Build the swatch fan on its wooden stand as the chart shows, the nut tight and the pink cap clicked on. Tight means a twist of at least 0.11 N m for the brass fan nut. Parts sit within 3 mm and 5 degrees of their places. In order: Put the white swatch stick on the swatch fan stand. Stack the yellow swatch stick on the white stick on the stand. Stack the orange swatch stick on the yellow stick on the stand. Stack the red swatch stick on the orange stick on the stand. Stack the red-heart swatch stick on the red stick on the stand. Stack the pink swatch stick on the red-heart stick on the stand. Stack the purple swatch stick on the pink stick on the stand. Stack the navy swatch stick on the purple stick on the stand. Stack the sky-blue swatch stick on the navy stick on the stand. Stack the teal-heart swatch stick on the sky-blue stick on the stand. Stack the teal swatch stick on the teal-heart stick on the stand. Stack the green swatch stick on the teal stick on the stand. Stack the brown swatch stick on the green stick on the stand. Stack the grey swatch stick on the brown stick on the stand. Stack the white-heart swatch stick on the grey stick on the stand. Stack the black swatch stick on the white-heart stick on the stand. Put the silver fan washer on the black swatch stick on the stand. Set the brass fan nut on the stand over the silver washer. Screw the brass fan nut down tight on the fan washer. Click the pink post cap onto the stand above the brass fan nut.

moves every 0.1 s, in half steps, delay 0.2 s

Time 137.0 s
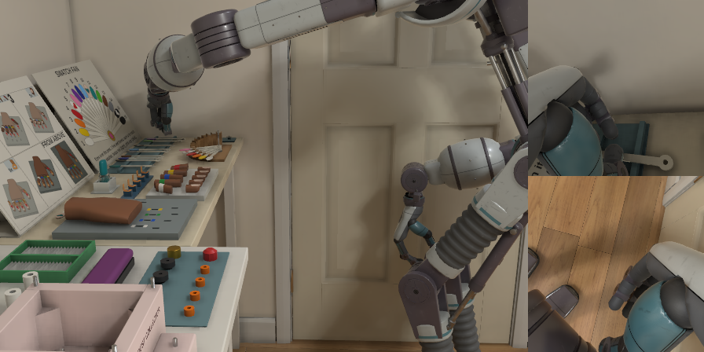C516 R619687668558577475428563529037t521529653i530587655m506587654e709584652 L415597719504599510544507410000t524457633i527427635m509446593e473516591

L503500499497532505500
L504498501497530505500
L506500499497528505500
L503500499498522503500
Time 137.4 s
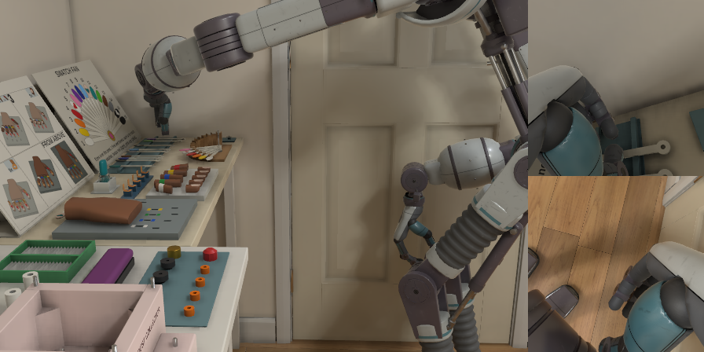C516 R619687668558577475428563529037t521529653i530587655m506587654e709584652 L416597718502600506518505402000t524457633i527427635m509446593e475519596

L503500499497518501500
L503502499497512501500
L500500500499506502500
hold
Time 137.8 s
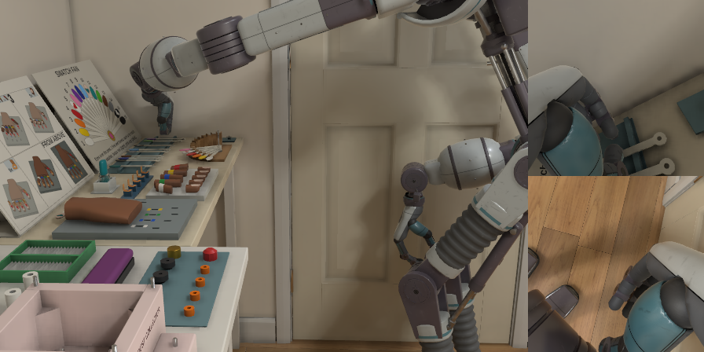C516 R619687667558577475428563529037t521529653i530587655m506587654e709584652 L416597718501600504503504400000t524457633i527427635m509446593e476520599

hold
hold
L501506498
L502512494497500501500
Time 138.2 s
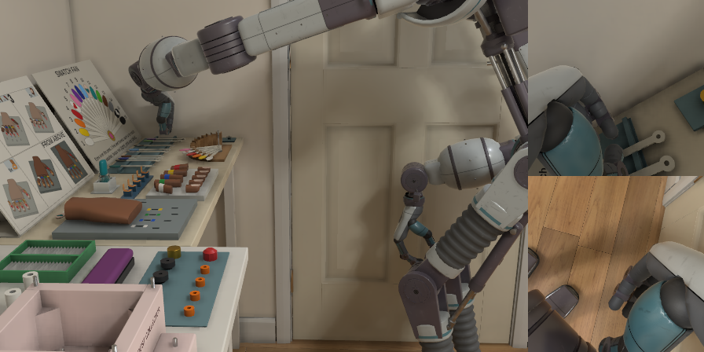C516 R619687667558577475428563529037t521529653i530587655m506587654e709584652 L416597718500600504500504400000t524457633i527427635m509446593e476520600

L503516492
L501516496500500500500
L499514497
L500510500
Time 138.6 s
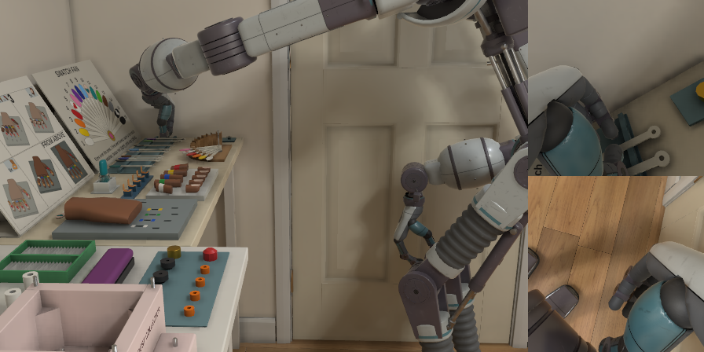C516 R619687668558577475428563529037t521529653i530587655m506587654e709584652 L417599717500600503500503400000t524457633i527427635m509446593e476520600

hold
L500504500
hold
hold
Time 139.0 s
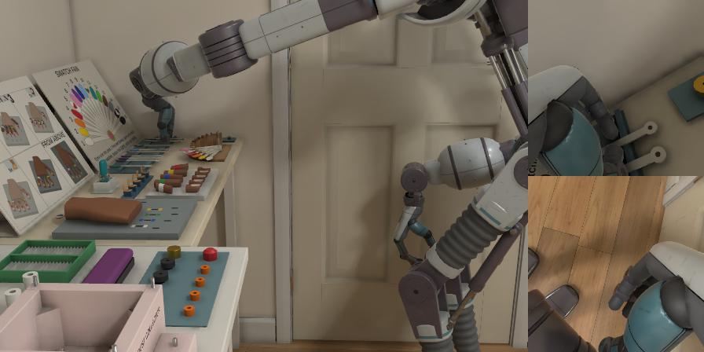C516 R619687668558577475428563529037t521529653i530587655m506587654e709584652 L417601717500600503500503400000t524457633i527427635m509446593e477522600

Lt500499500i500502500
Lt500495500i500505500
hold
Lt500496500i500505500
Lt500501500i500501499
Lt501500499i501502498m500500497
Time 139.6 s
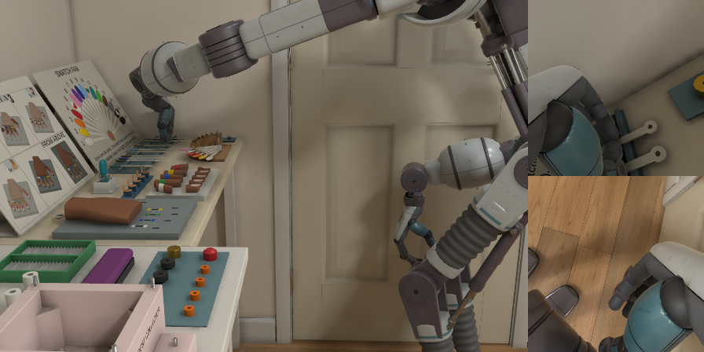C516 R619687668558577475428563529037t521529653i530587655m506587654e709584652 L417602717500600503500503400000t524453633i527430636m509446593e477522600

Lm500500496
Lt500498499m500500496
Li500502500m500500496
L502498501
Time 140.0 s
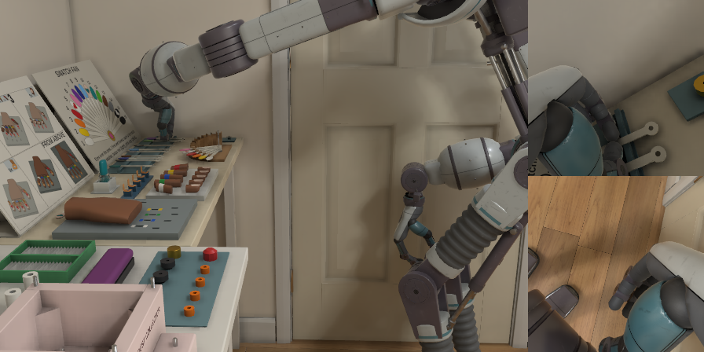C516 R619687668558577475428563529037t521529653i530587655m506587654e709584652 L417602717500600503500503400000t524454633i528431635m509446589e477522600

L500490500
L500476500m500500499
L503460495e486474477
L509448487500498500500
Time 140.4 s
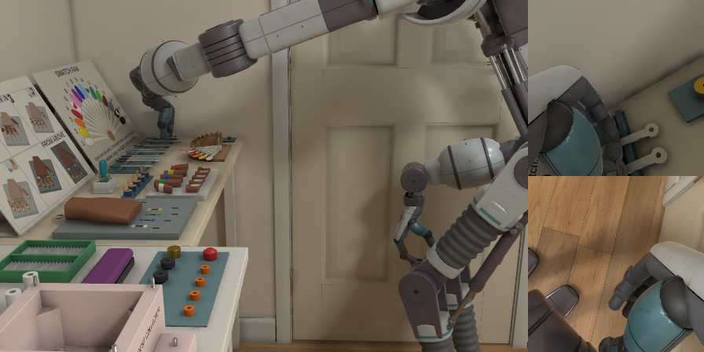C516 R619687668558577475428563529037t521529653i530587655m506587654e709584652 L417600717500600503500503400000t524454633i528432636m509446586e477521600

L516440475500496500500
L524432463500494500500
L535436446499492502500e480456406
L546446432499488502500e484452392
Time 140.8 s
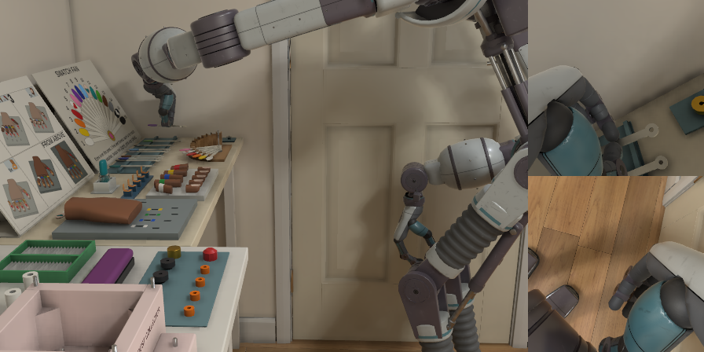C516 R619687668558577475428563529037t521529653i530587655m506587654e709584652 L419588713499600503502503400000t524454633i527432636m509446586e473515592

L556464422499482502500
L559478417499480502500
L560490415499480502500
L559494417499480502500e513478399
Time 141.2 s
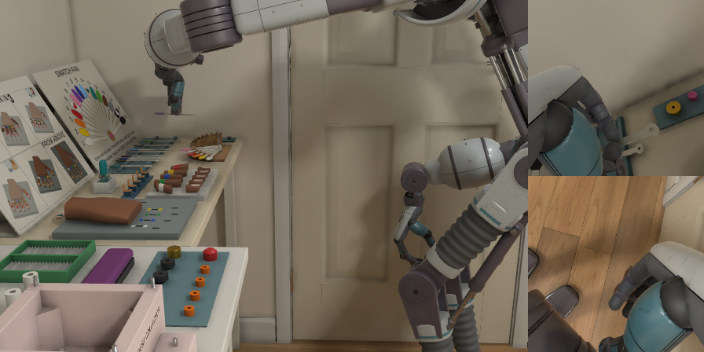C516 R619687668558577475428563529037t521529653i530587655m506587654e709584652 L430578698496600502513503401000t524454633i528432636m509446586e470506569

L555498423497482501500e515482414
L548498431497486501500e516488427
L540504442498490499500
L532508454498492499500
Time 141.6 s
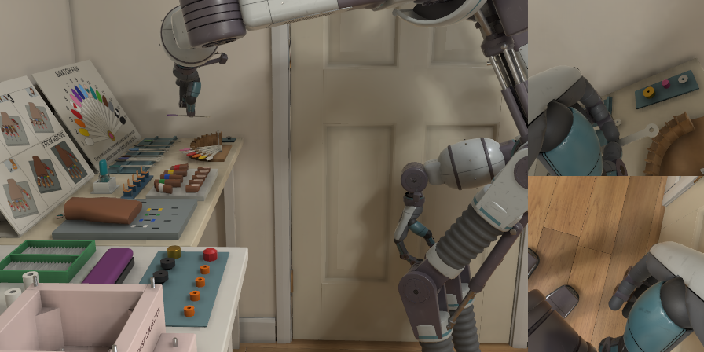C516 R619687667558577475428563529037t521529653i530587655m506587654e709584652 L442577681494600501527503404000t524454633i528432636m509446586e473501547

L524510468
L514510478
L507506490
L502502497
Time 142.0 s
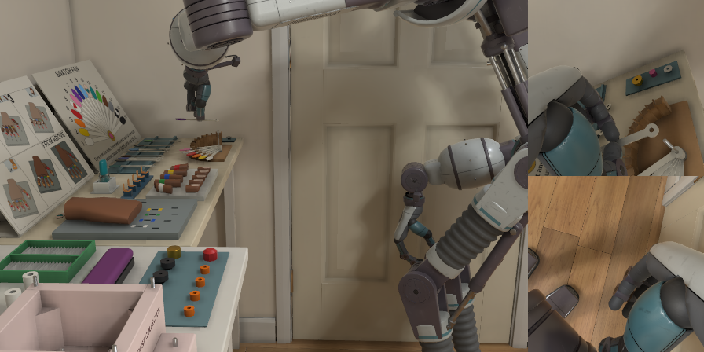C516 R619687667558577475428563529037t521529653i530587655m506587654e709584652 L448578672494600500532502405000t524454633i528432636m509446586e476501536

Lt501497499i500501499
hold
L500502500
L502510501500494500500
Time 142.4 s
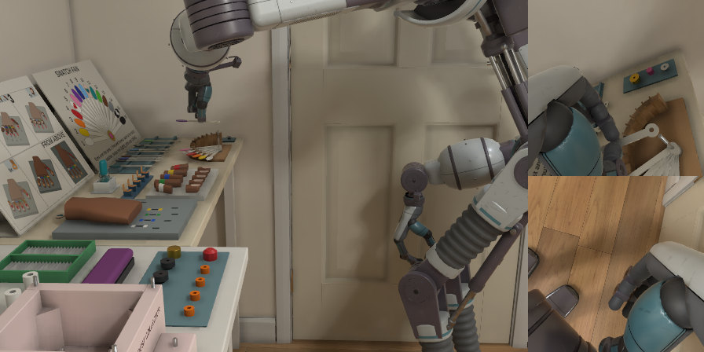C516 R619687668558577475428563529037t521529653i530587655m506587654e709584652 L449579671494600500531502405000t524454633i527431635m509446586e477501535

L502518501500490500500
L502522501500492500500
L500520500
L500518500
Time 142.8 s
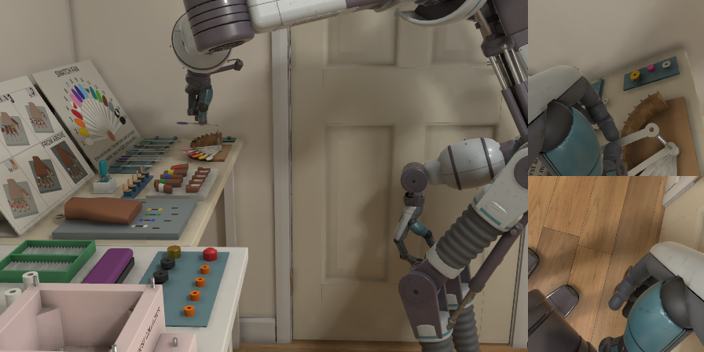C516 R619687668558577475428563529037t521529653i530587655m506587654e709584652 L449582671494600500536502407000t524454633i527431635m509446586e477503535

L500512500
L500510500
L500508500
L499506502
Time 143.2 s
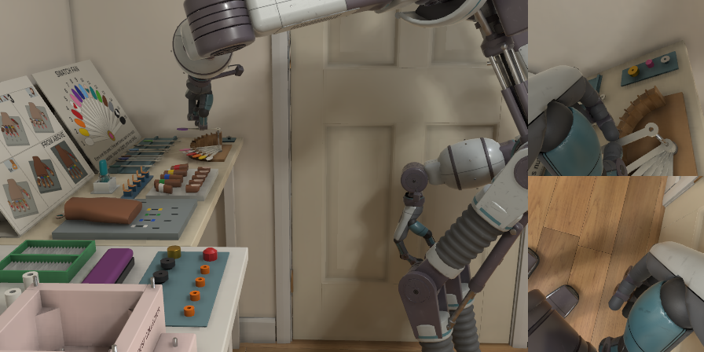C516 R619687668558577475428563529037t521529653i530587655m506587654e709584652 L449585671494600499536502407000t524454633i527431635m509446586e477505536

hold
hold
L499502497
hold
